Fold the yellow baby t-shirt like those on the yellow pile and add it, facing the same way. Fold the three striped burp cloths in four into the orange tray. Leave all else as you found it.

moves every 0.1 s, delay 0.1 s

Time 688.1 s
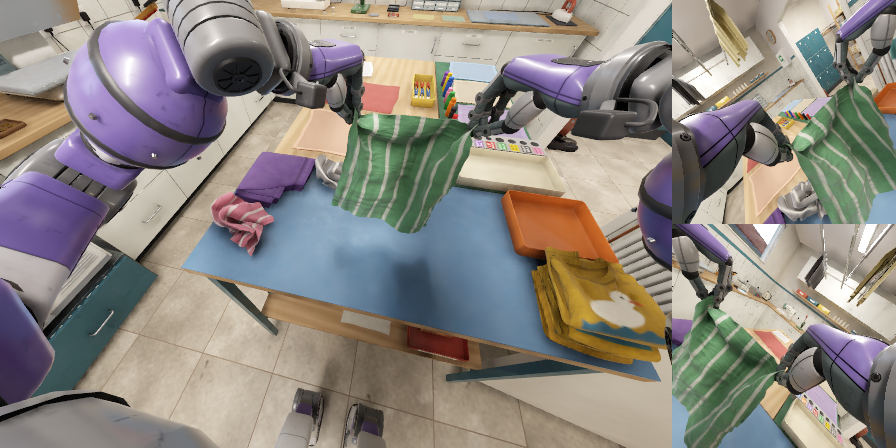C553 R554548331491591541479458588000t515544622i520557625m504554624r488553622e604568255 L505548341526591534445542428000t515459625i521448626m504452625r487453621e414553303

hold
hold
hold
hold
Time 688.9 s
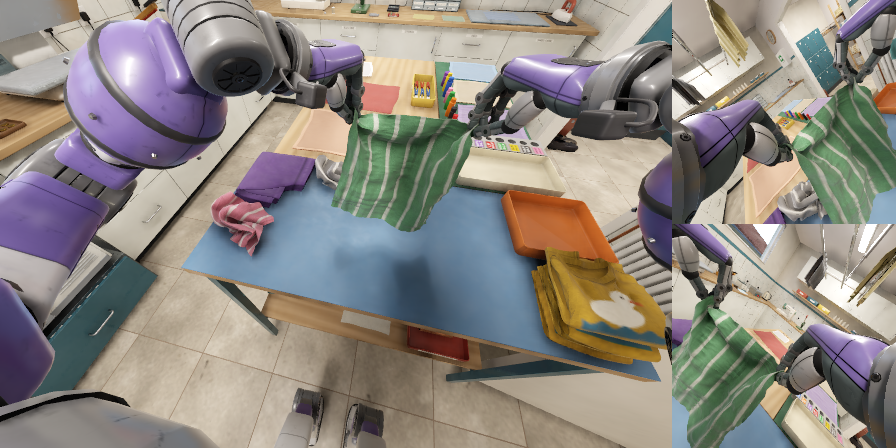C553 R554548331491591541479458588000t515544622i520557625m504554624r488553622e604568255 L505548341526591534445542428000t515459625i521448626m504452625r487453621e414553303

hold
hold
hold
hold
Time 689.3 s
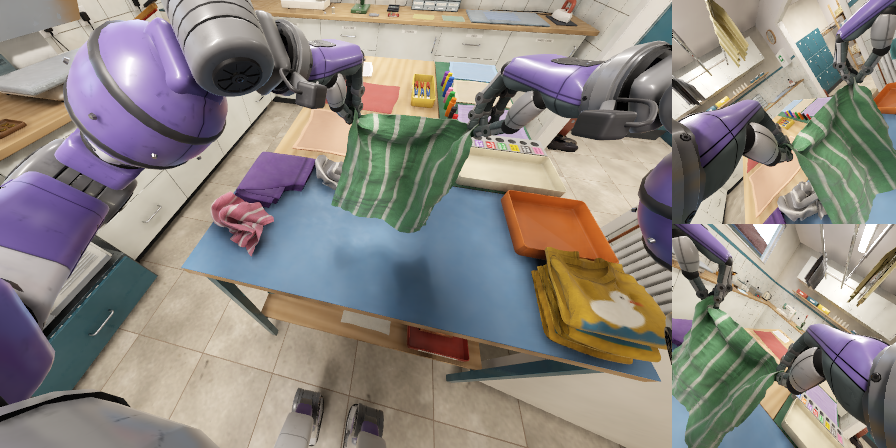C553 R554548331491591541479458588000t515544622i520557625m504554624r488553622e604568255 L505548341526591534445542428000t515459625i521448626m504452625r487453621e414553303

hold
R499500501 L499500501500499500500 B499499500
R498500502 L499500502
R498500502 L499500502 B498498500
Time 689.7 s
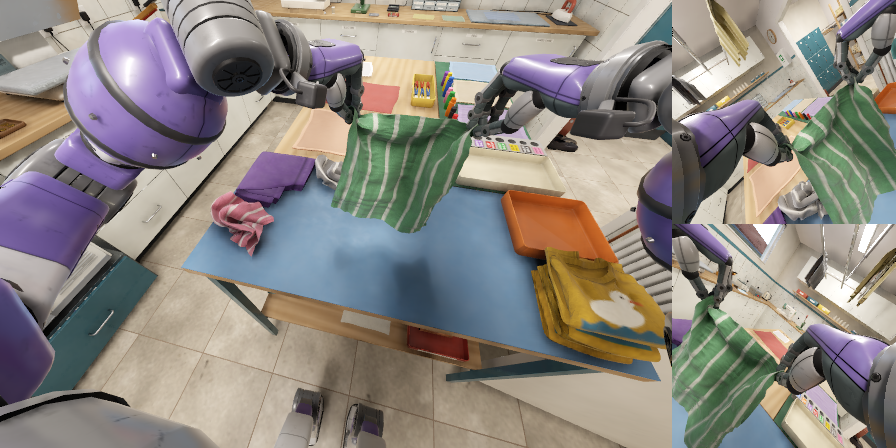C553 R554549331491591541479458588000t515544622i520557625m504554624r488553622e604568255 L505548342526591534446542428000t515459625i521448626m504452625r487453621e414553303

R498500503 L498500504 B497496500
R497500505 L496500505 B496495500
R497499505 L496500505 B495495500
R496499506 L495500506 B494494500
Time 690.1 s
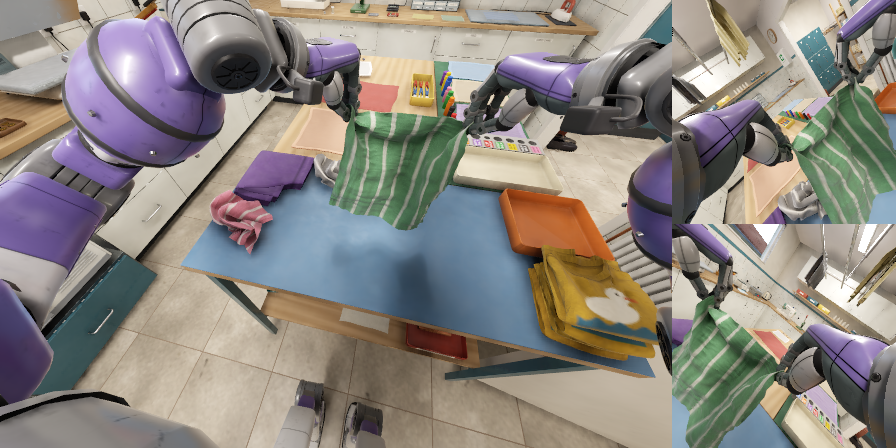C553 R553548333491591541479458588000t515544622i520557625m504554624r488553622e602568257 L504548344526591534446542428000t515459625i521448626m504452625r487453621e413553302

R494500508 L494500508 B494493500
R494500508 L495500508 B494493500
R494500509 L494500509 B493492500
R493500510 L493500510 B491491500
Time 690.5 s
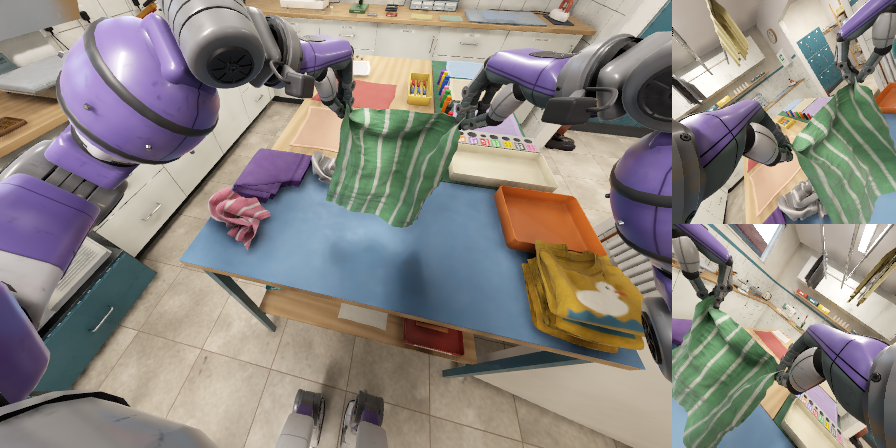C553 R550548337491591541479458588000t515544622i520557625m504554624r488553622e600567260 L501548347526591534446542428000t515459625i521448626m504452625r487453621e411553301

R492500510 L492500510 B491490500
R492499510501501501500 L492500510 B491490500
R492500513 L491500513 B490489500
R492501513500500500500 L492500513 B490489500
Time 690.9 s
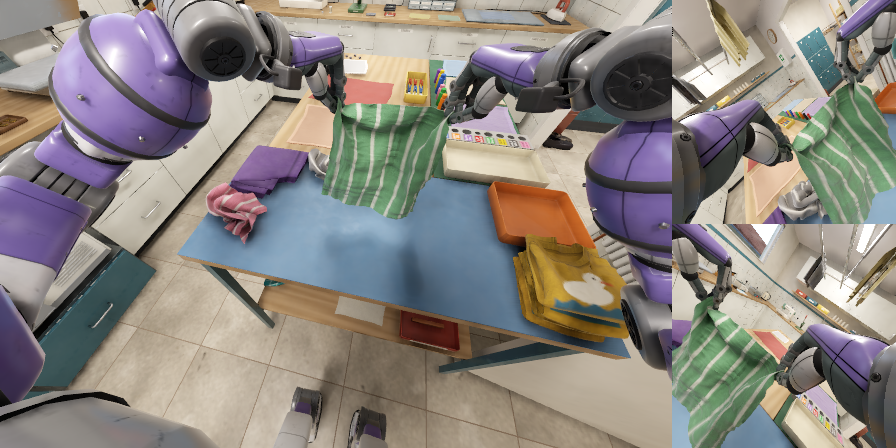C553 R547548342490591541480458588000t515544622i520557625m504554624r488553622e597567264 L498549352526591534446542428000t515459625i521448626m504452625r487453621e409553300

R491500512r500499500 L491499512 B489488500
R490500513 L490500513 B489488500
R490500514 L490500514 B488487500
R490500513 L491500513 B489487500
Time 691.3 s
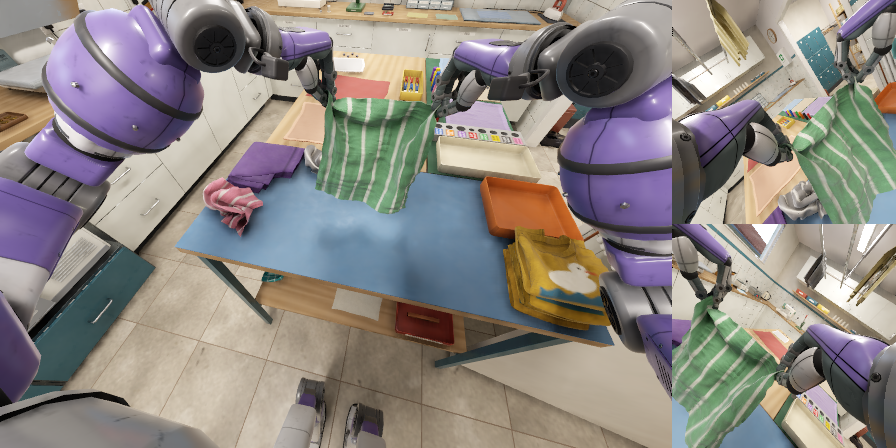C553 R543549347491591541480458588000t515544622i520557625m504554624r488552622e593567269 L494549358526591534446542428000t515459625i521448626m504452625r487453621e407552299

R491500514 L490500514 B489487500
R491500514 L490500514e495495498 B489488500
R490500515 L490500515 B488487500
R490499513 L490499513 B488487500
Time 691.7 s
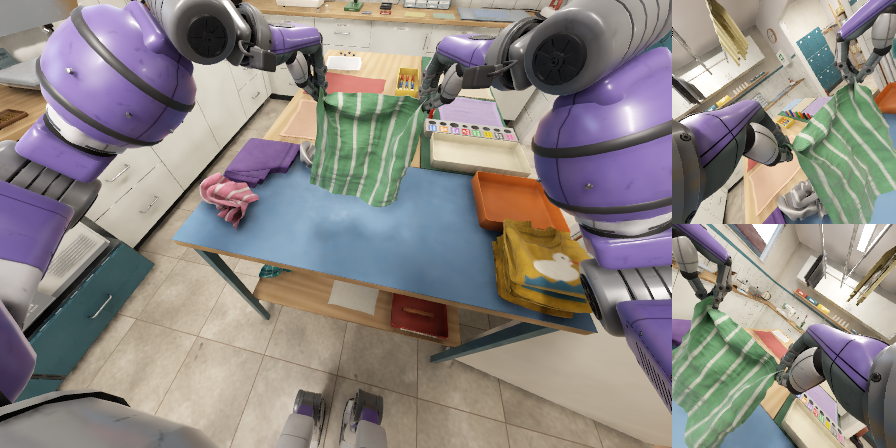C553 R539549352491591541480458588000t515544622i520557625m504554624r488552622e589566273 L490549363525591534446542428000t515459625i521448626m504452625r487453621e405551299

R490500513 L490500513 B488487500
R491500513 L491500513 B489488500
R490500514 L490500514 B489488500
R490500514 L490500514 B489488500
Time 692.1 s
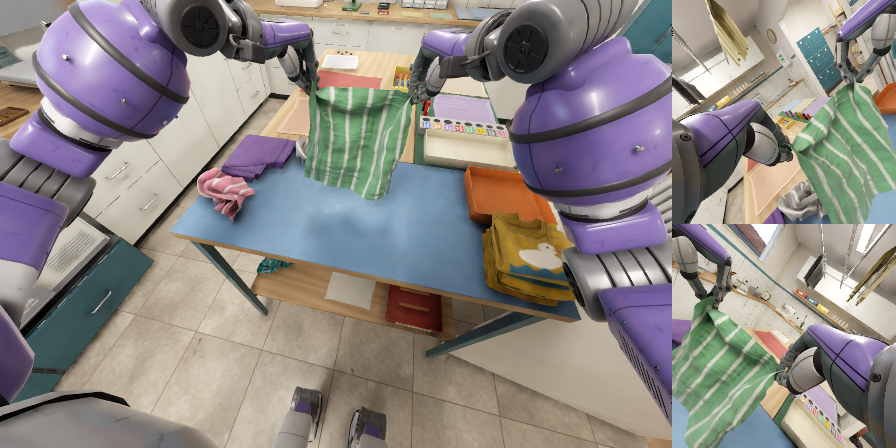C553 R535548358491591541480458588000t515544622i520557625m504554624r488552622e585565277 L486548369526591534446542428000t515459625i521448626m504452625r487453621e405550299

R491500513 L491500513 B489488500
R492499512 L492500512 B490489500
R492500511 L492500511 B490489500
R492500511 L492500511 B491490500
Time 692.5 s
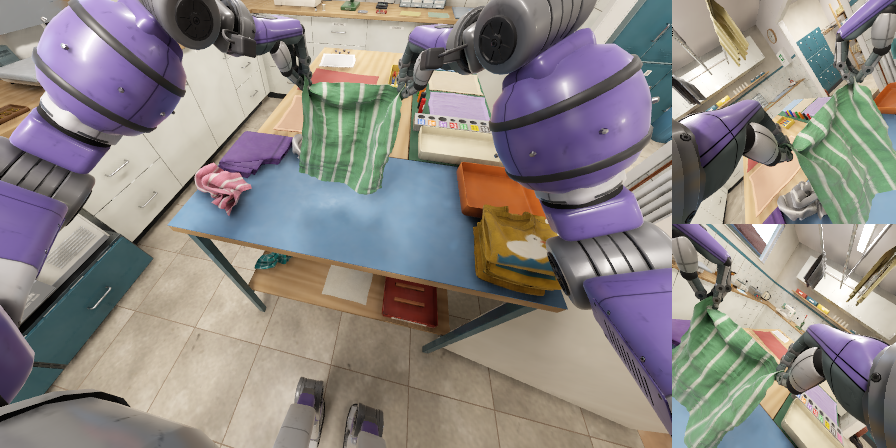C553 R531548364491591541480458588000t515544622i520557625m504554624r488552622e580563281 L482548375526591534446542428000t515459625i521448626m504452625r487453621e405550298

R493500510 L493500511 B492491501
R494499509 L494499509 B492492501
R494500509 L493500509 B493492500
R494500508 L494500507 B493493499
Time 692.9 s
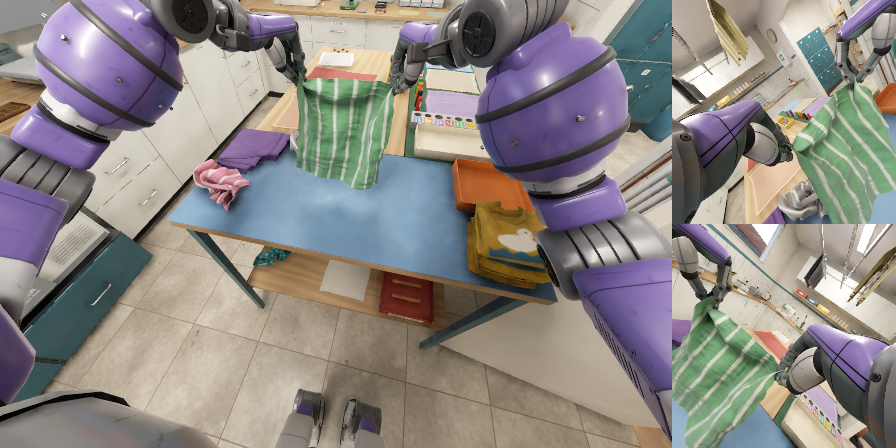C553 R528548368491591541480458588000t515544622i520557625m504554624r488552622e577562283 L479548378526591534446542428000t515459625i521448626m504452625r487453621e405549299

R495500507 L496500506 B494494500
R496501506 L496501506 B495494500
R496500504 L496500506 B496495500
R497500504 L498500505 B497496500
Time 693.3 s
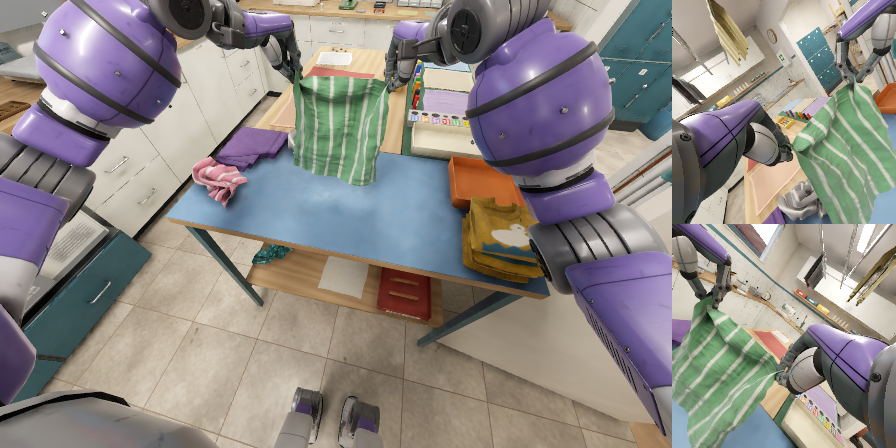C553 R526548371491591541480458588000t515544622i520557625m504554624r488552622e575561284 L477548381526591534446542428000t515459625i521448626m504452625r487453621e406549299

R498500503 L498500503 B498497500
R498500502 B498498500
R499500502 L499501501
hold
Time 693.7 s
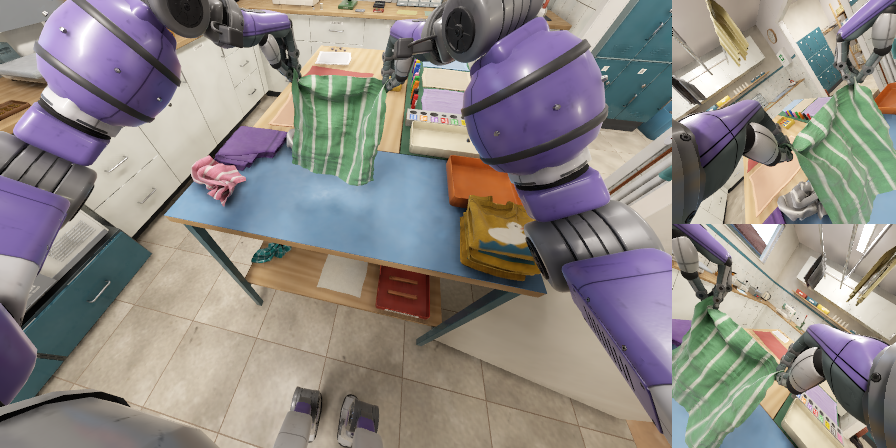C553 R525548371491591541480458588000t515544622i520557625m504554624r488552622e574560285 L476548382525591534446542428000t515459625i521448626m504452625r487453621e406549299

hold
hold
hold
hold
hold
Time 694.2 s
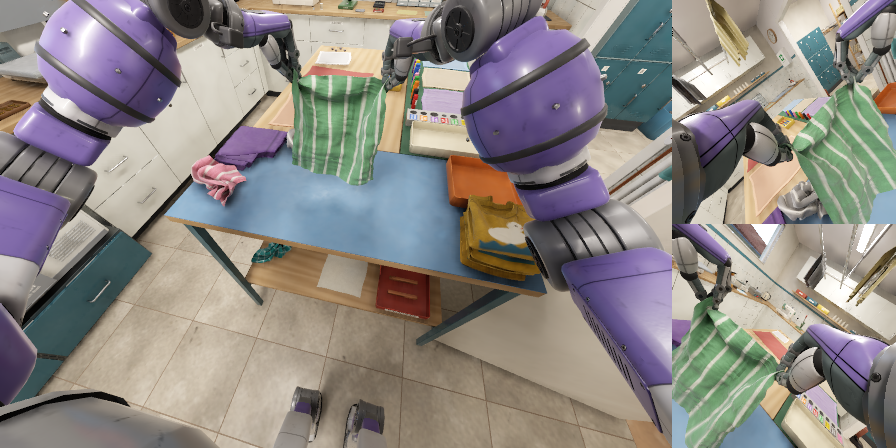C553 R525548372491591541480458588000t515544622i520557625m504554624r488552622e574560285 L476549382526591534446543428000t515459625i521448626m504452625r487453621e406549299

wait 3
R507500502 L506500503
R514500505 L513500505
R520501507 L519500507
R522501508 L521500509
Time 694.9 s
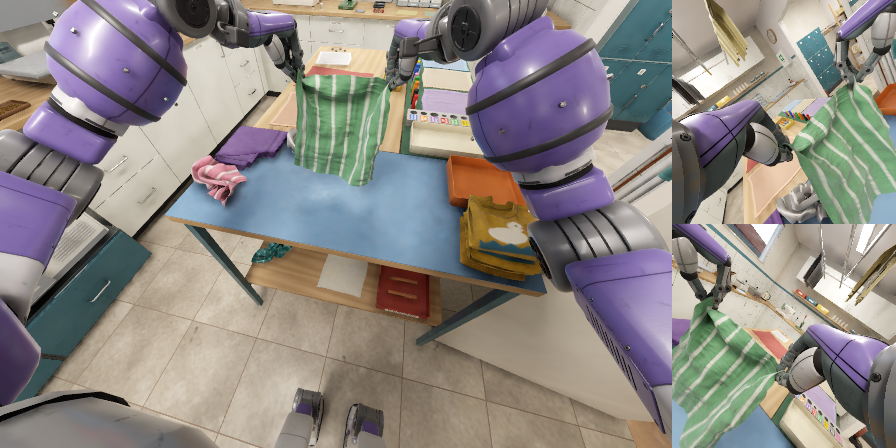C553 R528548373491591541480458588000t515544622i520557625m504554624r488552622e576560284 L479549383526591534446542428000t515459625i521448626m504452625r487453621e409549301

R525501509 L523501509
R527502509 L524503510
R527503510 L525503511
R528504510 L526504511
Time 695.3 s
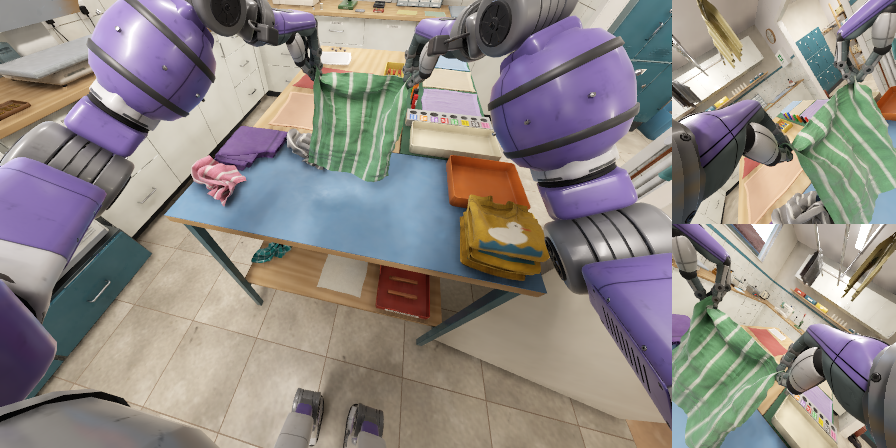C553 R538549376491591541480458588000t515544622i520557625m504554624r488552622e580559283 L489549387526591534446542428000t515459625i521448626m504452625r487453621e417549305

R527505510 L525505511
R526506510 L524506510
R525507510 L522507510
R522507509 L520507510
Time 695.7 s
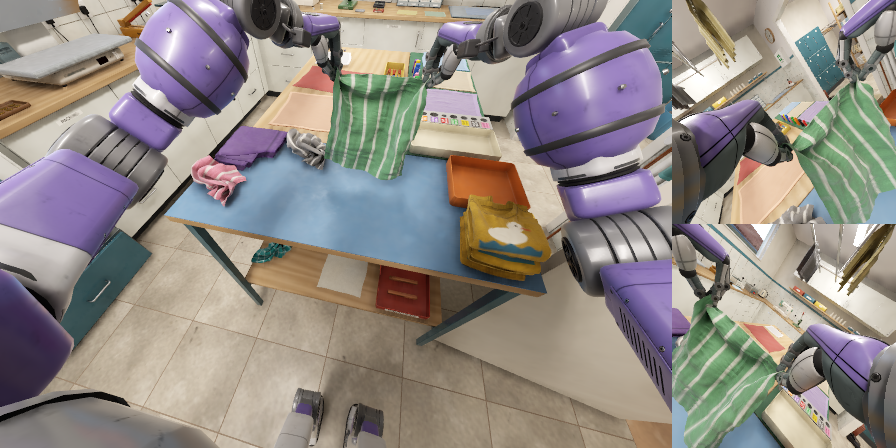C553 R551552381490591541480458588000t515544622i520557625m504554623r488552622e584558281 L500552392526591534446542428000t515459625i521448626m504452625r487453621e428549310

R519507508 L517507509500501500500
R515508506 L514508506
R508512499501501500500 L507513499501500500500
R501517491502500500500 L500517491502499499500
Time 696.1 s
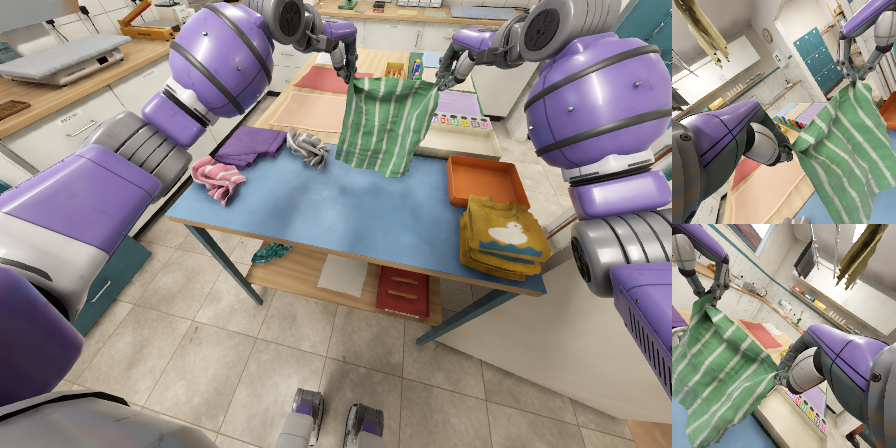C553 R558555384490591541480458588000t515544622i520557625m504554623r488552622e585559280 L507555395526591534445542428000t515459625i521448626m504452625r487453621e433551311

R496521483503500500500 L495520483502500498500
R495521476 L494521476502500498500
R493523472502500501500 L493523472
R494524470502500501500 L493523470502500499500
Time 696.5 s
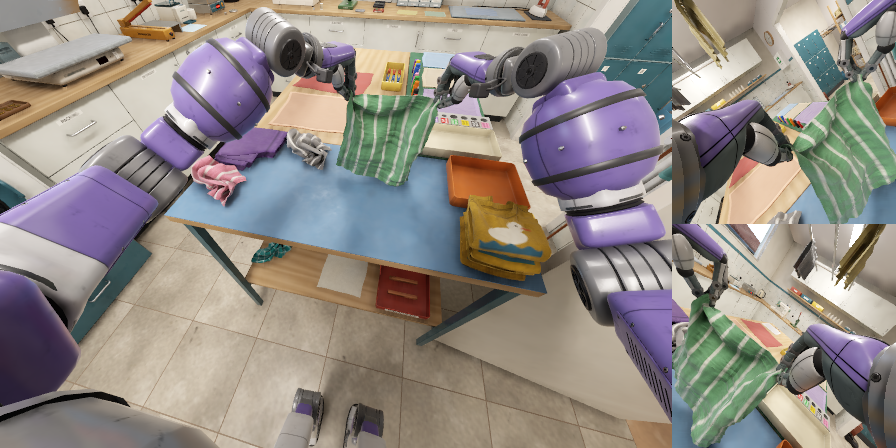C553 R557562378491589544480455587000t515544622i520557625m504553623r488552622e588566274 L506562389527589536446545429000t515459625i521448626m504452625r487453621e428557308

R493525470502500501500 L493524470502500498500e476517481
R493525469502500501500 L493526470
R493527469502500500500 L493527469501500499500
R493529468502500500500 L493529468502500499500
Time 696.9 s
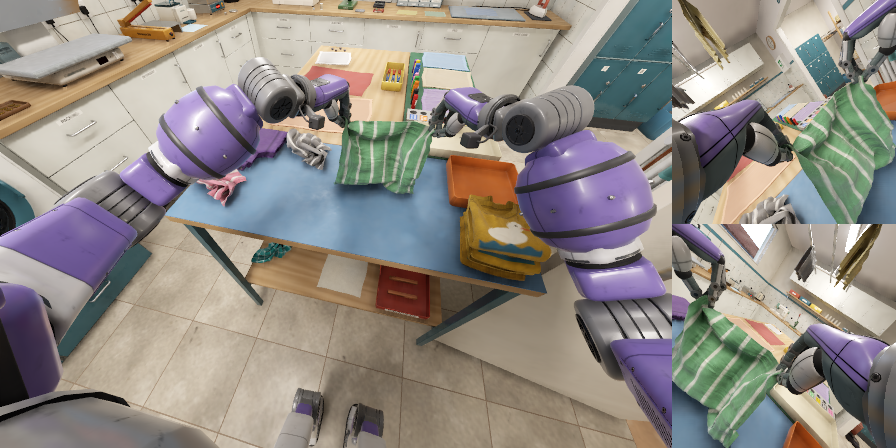C553 R554574363489587548481451585000t515544622i520557625m504553623r488552622e592579258 L503574375529587539447548430000t515459625i521448626m504452625r487453621e416567297

R493529467502499501500 L493529467502500498500
R493528467502499501500 L493529468
R493529468502500500500 L493529468502501499500
R493531468502500500500 L492530468502500499500
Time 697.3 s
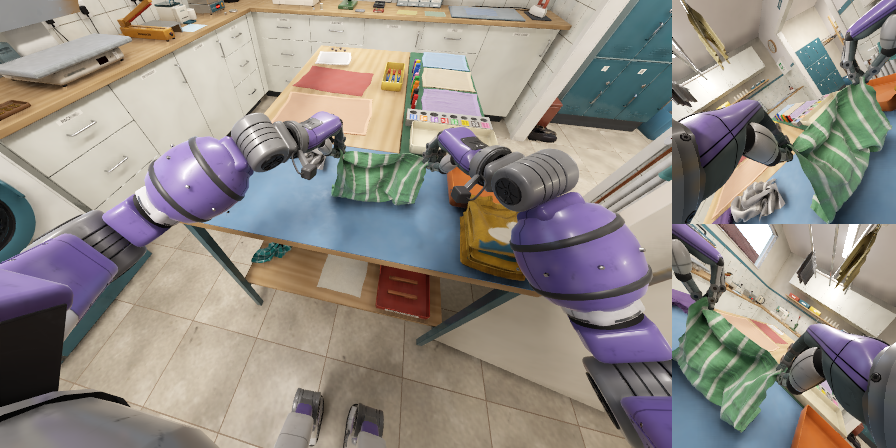C553 R551586350489586551481448583000t515544622i520557625m504553623r488552622e593588242 L500586361531586541448551432000t515459625i521448626m504452624r487453621e408575285

R493530468502500501500 L492529468502500498500
R493529468502500501500 L493530468
R493529468502500500500 L493530468501500499500
R493528470502500500500 L493528470502500499500
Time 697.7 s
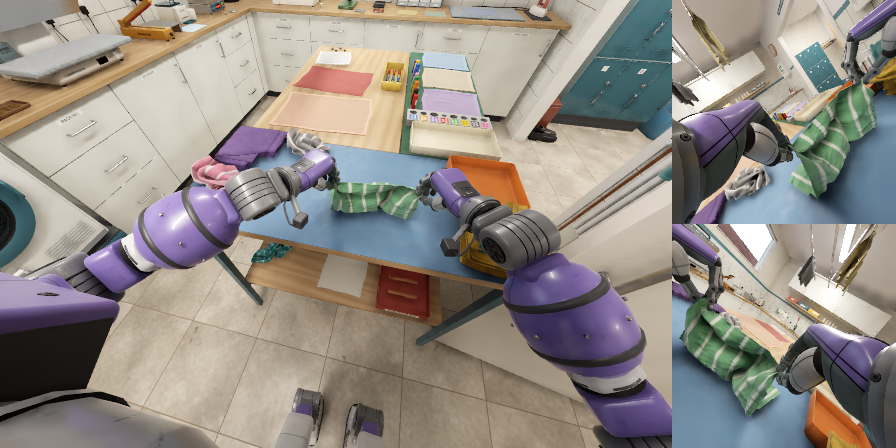C553 R548598336488584554481445582000t515544622i520557625m504553623r488552622e591594224 L497599347533584543449554433000t515459625i521448626m504452624r487453621e403582271

R493528470502500501500 L493528470502500499500
R493527470502500501500 L494526470502500499500
R494525471502500500500 L494525470502500498500
R494522473502500500500 L494523473
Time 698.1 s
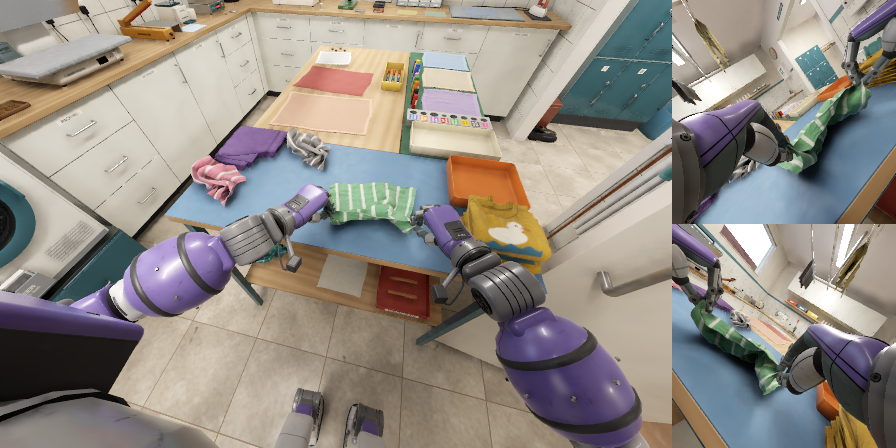C553 R546610323487582556482442580000t515544622i520557625m504553623r488552622e586596208 L494610334535582546450558435000t515459625i521448626m504452624r487453621e401587254

R494520475502500501500 L494520475501500499500
R495518477502500501500 L494517477502500499500
R496515479502500500500 L495515479502500499500
R496510483502500500500 L497511484502500499500
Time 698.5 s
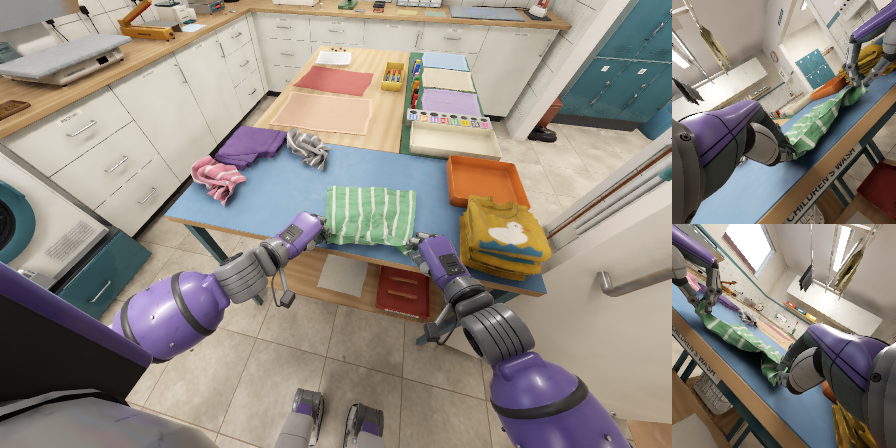C553 R543618313487580559482440578000t515544622i521557625m504553623r488552622e581596195 L492618324536580548451560437000t515459625i521448626m504452624r487453621e402590240

R498506491 L498506491
hold
hold
R500500500
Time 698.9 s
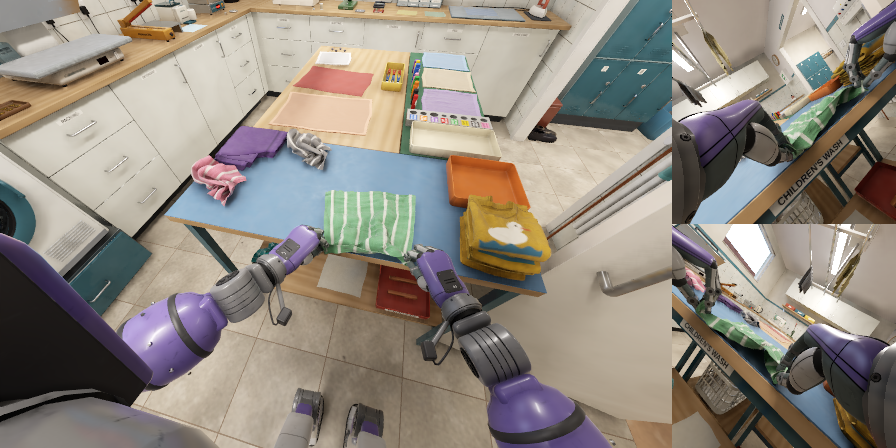C553 R543620309487579560482439577000t515544622i521557625m504553623r488552622e580595192 L491620321537579549452561438000t515459625i521448626m504452624r487453621e402590236

Lt503477490i498516494m500505498
R501501499t501503499i500496499m500504501r500505500 L499501500t502486494i499508497m500499499r500495501
R502502499t500490501i500505500m500511501r500508500 L498502500t501503498i501491501m500487501r500489501
R504502498t500482503i500512501m500515502r500513500 L496502499t502515500i503486500m500481502r500480500
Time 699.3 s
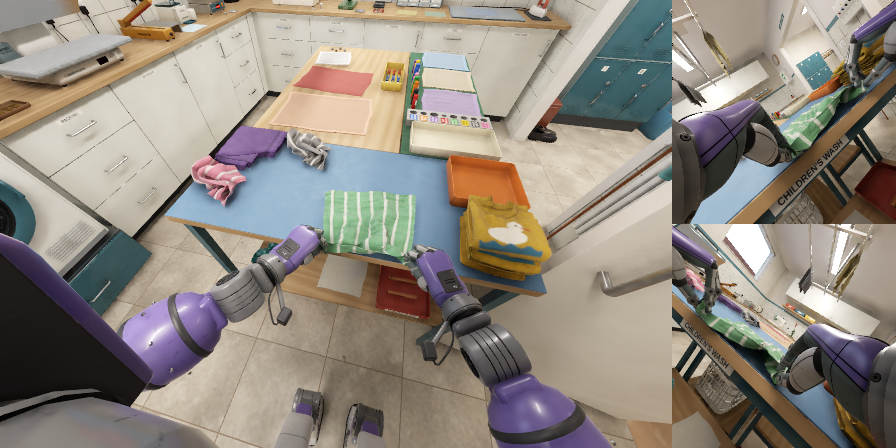C553 R543620309487579560482439577000t515544622i521557625m504554623r488553622e580595192 L491620321537579549452561437000t513459625i518447626m504452624r487452622e402590236

R505501496t500481502i500513500m500513501 L493502499t501518500i501484499m500485500
R507501495i500508501m500507501r500510500 L491501498t500515501m500489500r500489499
R508500494t500495500m500502500 L490500498t500506500r500495500
R510500493 L488500497i500499500
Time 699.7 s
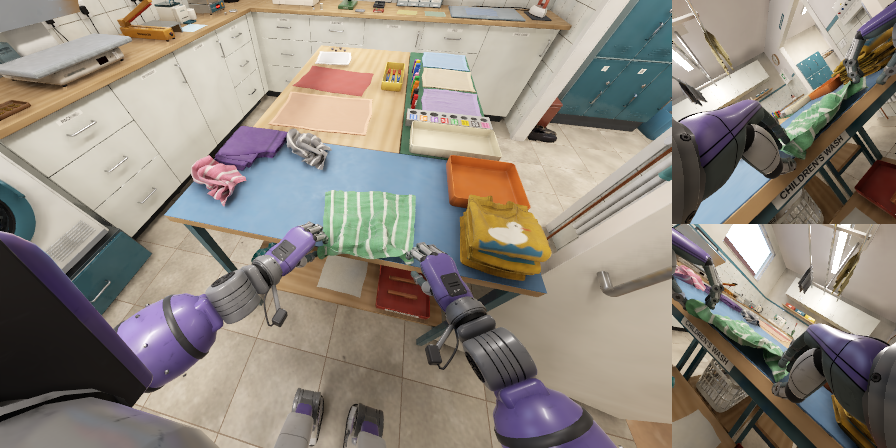C553 R545621308486579560482439577029t515525624i521569625m504569625r488566622e581594190 L488621320537579549452561437027t515475624i521432626m504434625r487433622e401589234

R512500491 L486500498
R513499491 L484499497
R513498490 L483497497
R514494489 L483494496
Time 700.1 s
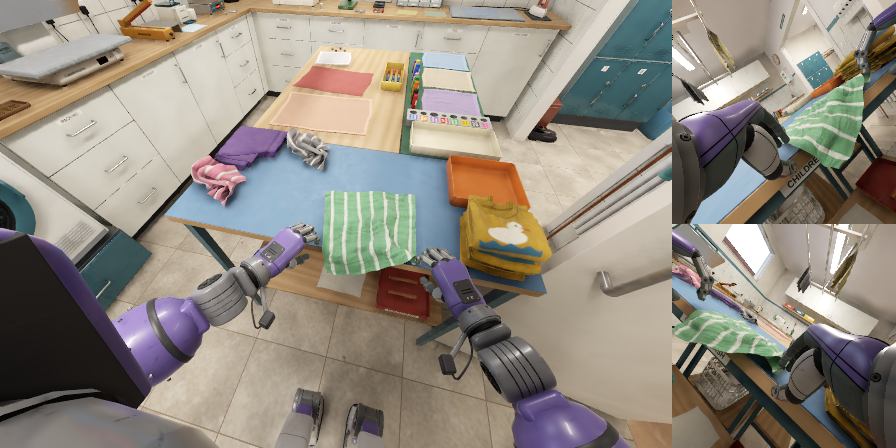C553 R550620304486579560482439577030t515524624i521569626m504569625r487570622e585590187 L482620319537579549452561437031t515476624i521431626m504430625r487430622e397586232

R513492489 L485492496
R508494494 L490494497
R503498498
hold
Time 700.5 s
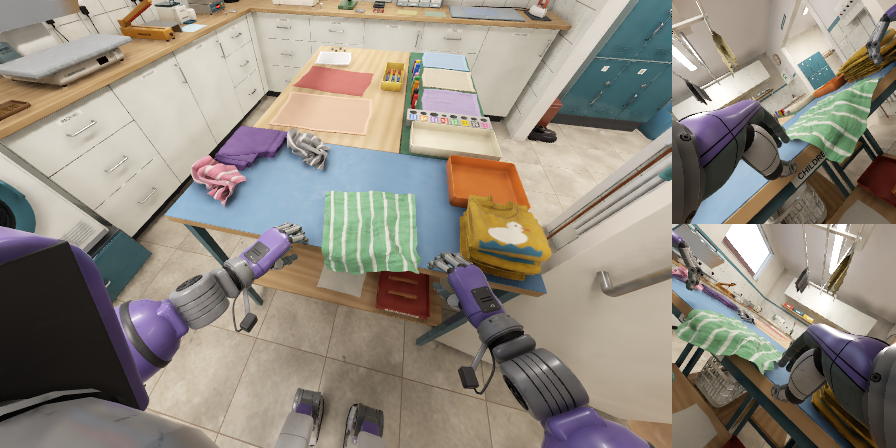C553 R555618300486579560482439577030t515524624i521569626m504569625r487570622e589585183 L476618317537579549452561437031t515476624i521431626m504430625r487430622e393581229

hold
hold
hold
hold
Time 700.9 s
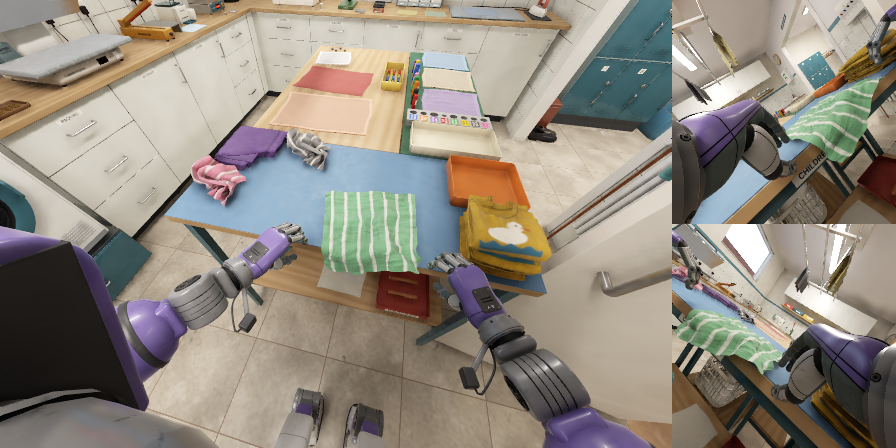C553 R555618300487579560482439577030t515524624i521569626m504569625r487570622e589585183 L476618317537579549452561437031t515476624i521431626m504430625r487430622e393581229

hold
hold
hold
hold
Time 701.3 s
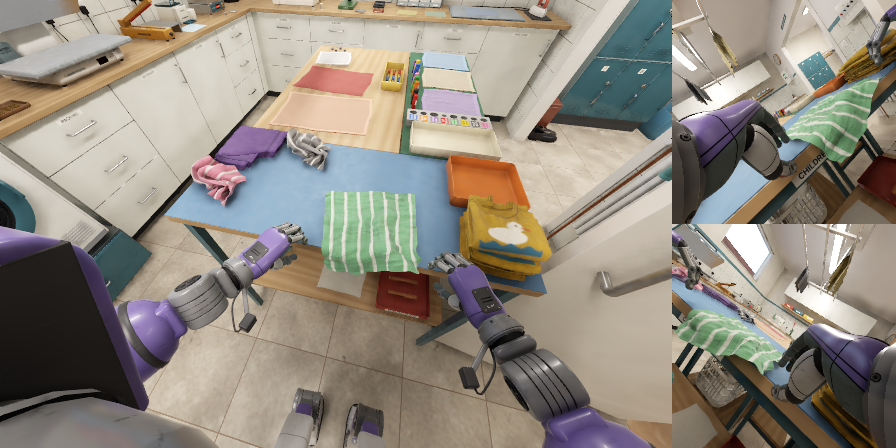C553 R555618300487579560482439577030t515524624i521569626m504569625r487570622e589585183 L476618317537579549452561437031t515476624i521431626m504430625r487430622e393581229

hold
hold
Le499499502
Le496496505
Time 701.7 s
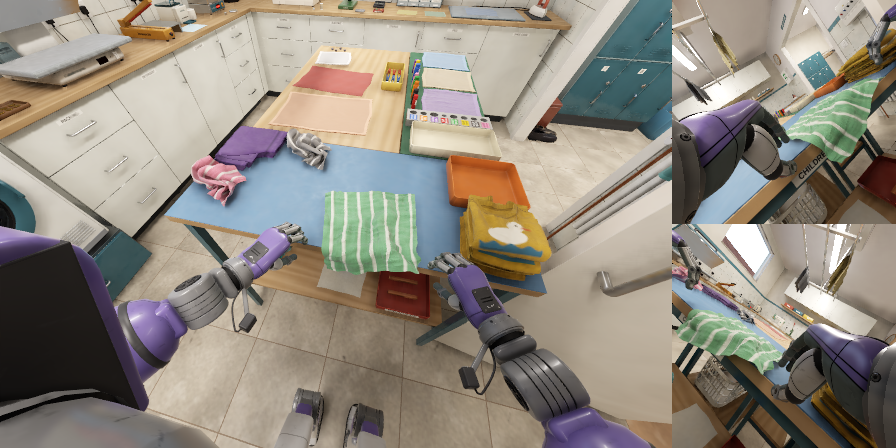C553 R555618300487579560482439577030t515524624i521569626m504569625r487570622e589585183 L476618317537579549452561437031t515476624i521431626m504430625r487430622e393580229

Le494494509
Le492492511
Le492491513
Le491489515
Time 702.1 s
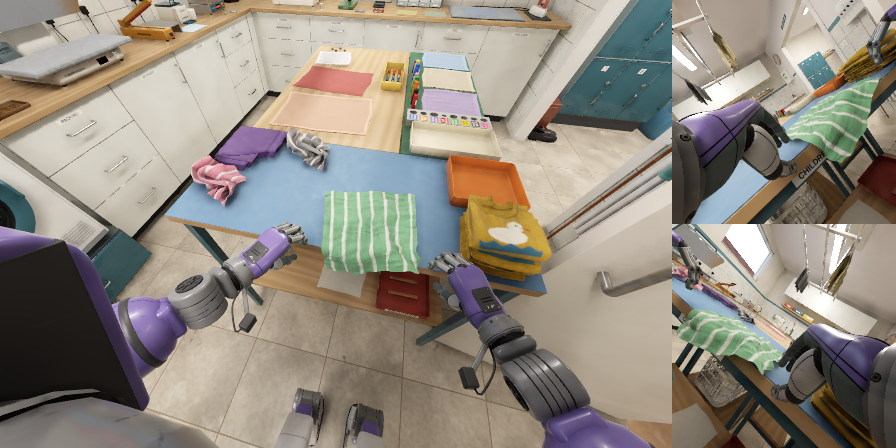C553 R555618300487579560482439577030t515524624i521569626m504569625r487570622e589585183 L476618317537579549452561437031t515476624i521431626m504430625r487430622e390577233

Rt500496500i500504499m500504500r500504500 L501501500500499499500t500503500i500496500m500496500r500496500e493492513
R498501500502501500500t500493500i500507499m500507500r500507500 L504501499501497499500t500509500i500490500m500491500r500490500e500501504
R496502500503502501500t500494500i500506500 L507502498501495499500t500514500i500486500m500486500r500487500
R495503500503502501500 L509502496502495499500t500517500i500483500m500483500r500485500
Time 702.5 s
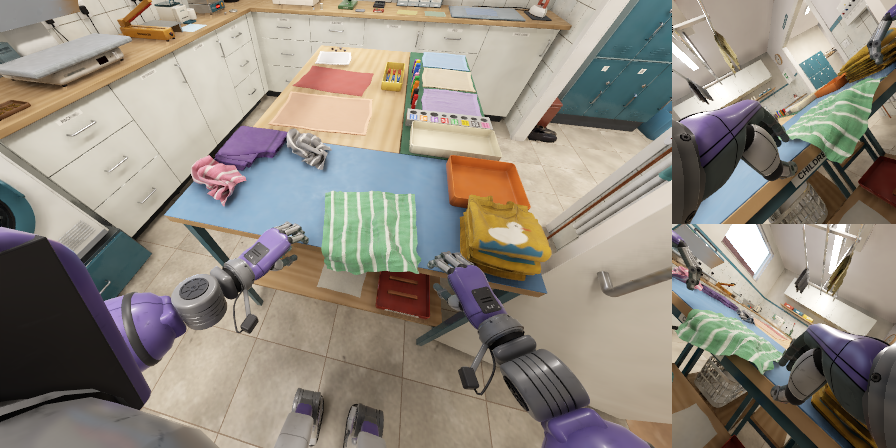C553 R554618300487578561483438576037t515521624i521573625m504573625r487573622e587586182 L477618317537579550453562437038t515479624i521427626m504426625r487426622e389576236

R495504500503502500500 L509504496502495499500t500517500i500484500m500484500r500484500
R495503501503502500500 L510505496502495499500
R494504501503502501500 L511505497501495499500
R494504501503501501500 L512505496501495499500
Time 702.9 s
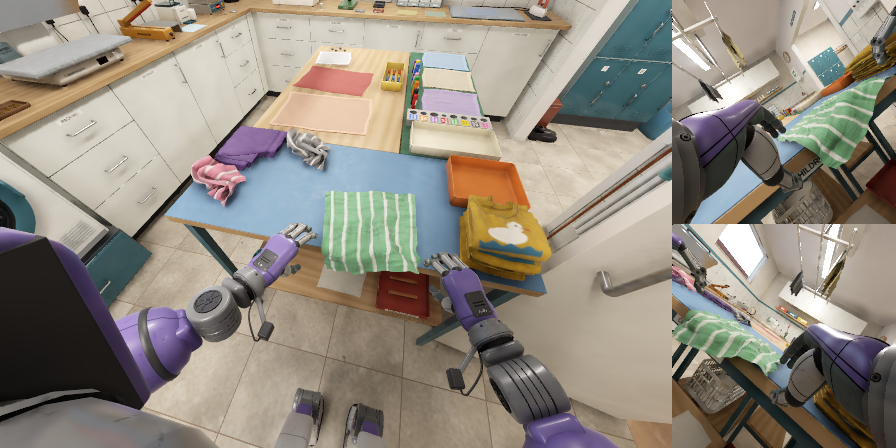C553 R552619301488575565486434574044t515518624i521576626m504576625r487577622e579590180 L481620316533576555460565435079t515500625i521406626m504407625r487406622e397584230

R494505501503501500500 L512505496502495500500
R494505502503502500500 L512506496502495500500
R495506503503502501500 L512507497501495499500
R495506503503502501500 L512508497501494499500
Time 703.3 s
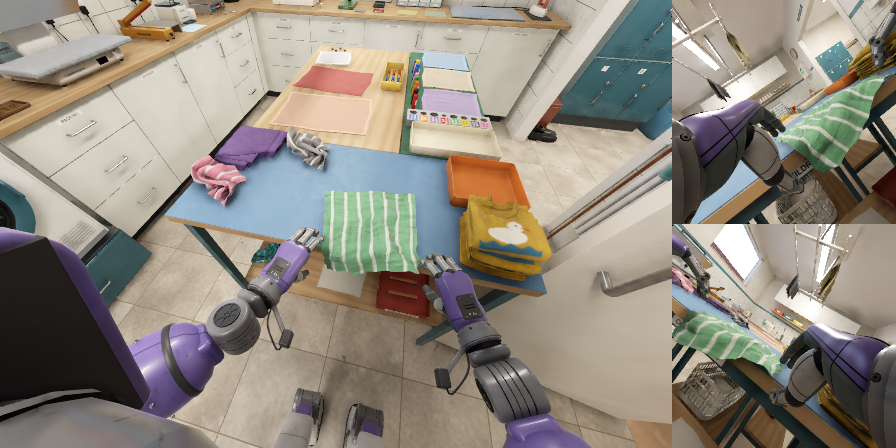C553 R549621302489572569488431571044t515518624i521576626m504576625r487577622e572593180 L486622314530575559465566434080t515501624i521406626m504406625r487406622e405591224

R496506503503502500500 L512508497502494499500
R497506503503502500500 L511509498502495499500e524511486
R497506504503502501500 L510510498502495499500e523510489
R498506505503502501500 L509510499501495499500e523509489
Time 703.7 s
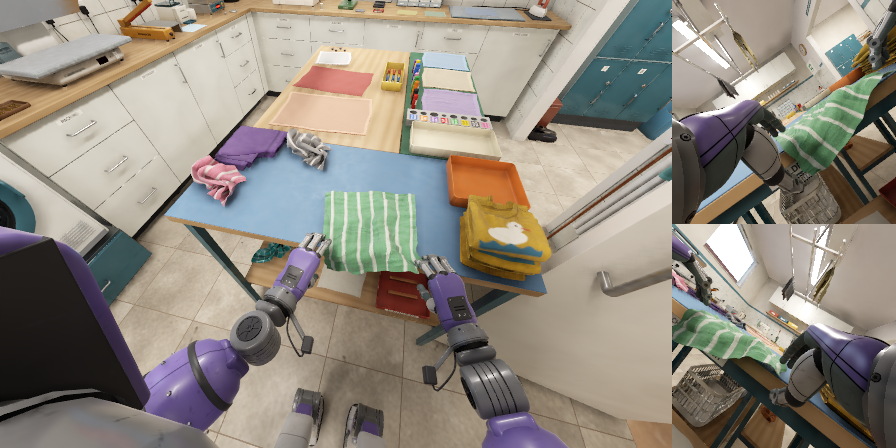C553 R548623303491569572490428568044t515518624i521576626m504576625r487577622e567595180 L490625314526573563471568433080t515501624i521406626m504406625r487406622e414595219

R499506504503502500500 L507510500501495499500
R499505504504502500500 L506510501502495499500
R499505503 L504510501501495499500
R500504503 L503509502
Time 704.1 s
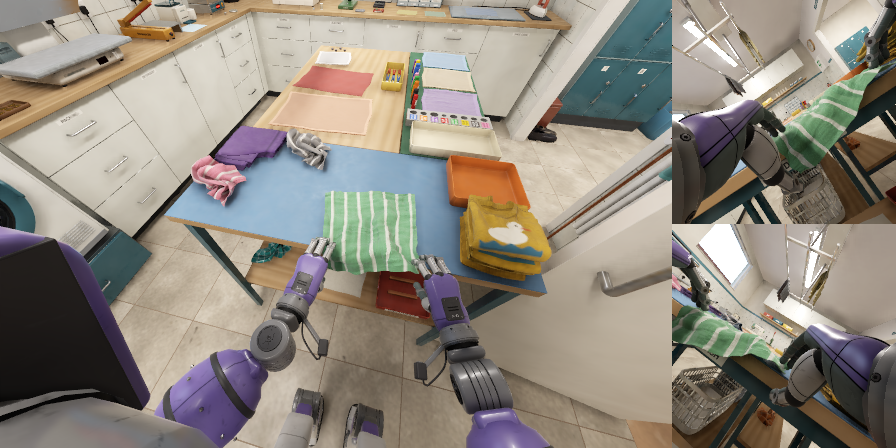C553 R547626305492565575493424565044t515518624i521576626m504576625r487577622e562597181 L493629314522571567477570433080t515501624i521406626m504406625r487406622e423599215

R500503503501500500500 L502506502
R500501502
L500502500
hold
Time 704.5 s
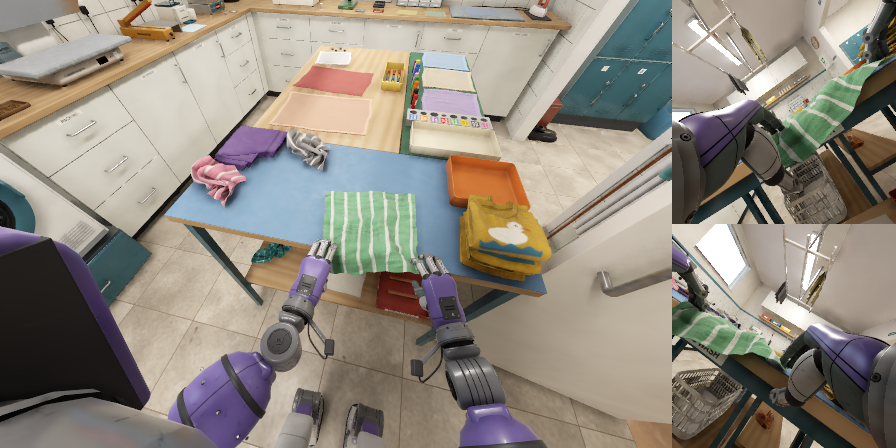C553 R547627306492564576493423564044t515518624i521576626m504576625r487577622e560598183 L494632314521571567479571432081t515501624i521406626m504405625r487406622e426600214

hold
hold
hold
R500499501t500505500i500495500m500496500r500495500 Lm500502500
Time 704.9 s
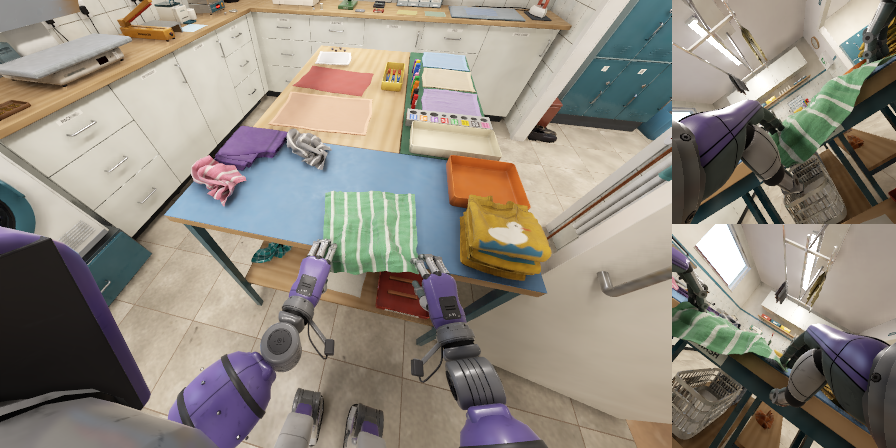C553 R547627306492564576493423564044t515518624i521576626m504576625r487577622e561598183 L494632314521571567480571432081t515501624i521405626m504405625r487406622e426600215

R500498502t500506500m500495500 L500501500500500501500
R500497502i500494500m500495500r500495500 Lm501502500
R500497502t500504500i500494500m500495500r500495500 L500501501i500501499
R500497503t500503500i500494500m500495500r500495500 L500501503m501503500
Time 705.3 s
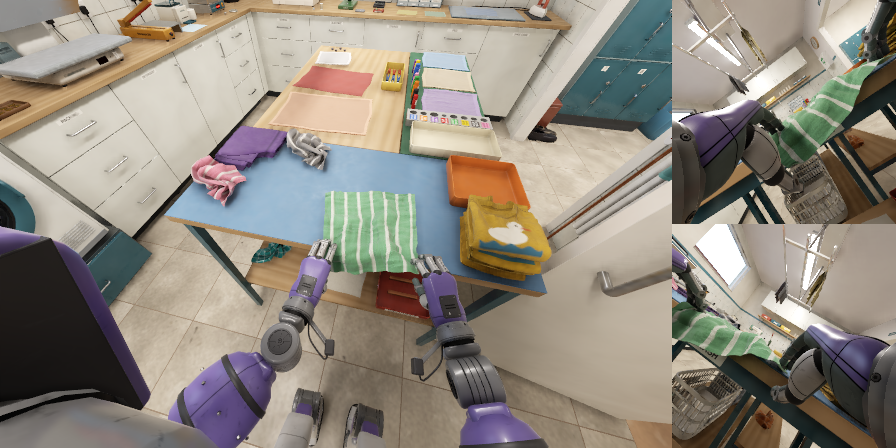C553 R547626306492564576493423564034t515523624i521571626m504572625r487572622e561598183 L494632314521571568479571432081t515501624i521405626m504405625r487406622e426600215

R499497503t500503500i500494500m500495500r500495500 L500501505
R499497502t500504500i500494500m500495500r500495500 L500501507i500501500
R500498502t500504500i500494500m500495500r500495500 L500501509m499502501
R500498502t500504500i500494500m500495500r500495500 L500501509i501501501
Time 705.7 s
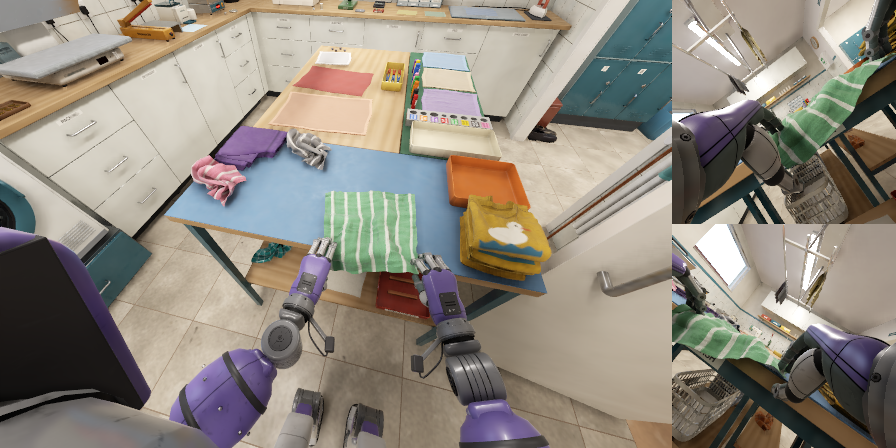C553 R547625307492564576493423564023t515526624i521564626m504566625r487566622e561598184 L494632316521571568479571433081t515501624i521406625m505405625r487406622e426600216

R500498503t500504500i500494500m500495500r500494500 L500501510
R500497503t500504500i500494500m500495500r500494500 L500501510m500503501
R500497502t500504500i500494500m500495500r500494500 L500501510
R500497502t500504500i500493499m500495500r500494500 L500501509i499500500
